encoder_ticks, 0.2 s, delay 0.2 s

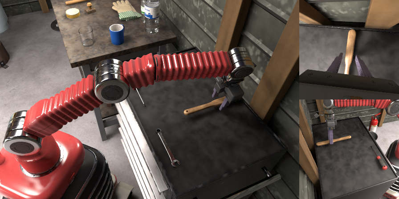R joints 60 51 40 15 85 -14, 458 -617 39, 25 8 -97, -70 -68 -24, 52. Camera -273 -611 806, 61 26 -75, 38 -92 0
2730,2634,2507,2217,3019,1886,52

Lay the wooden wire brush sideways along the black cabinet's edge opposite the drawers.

2728,2632,2522,2217,3003,1885,36
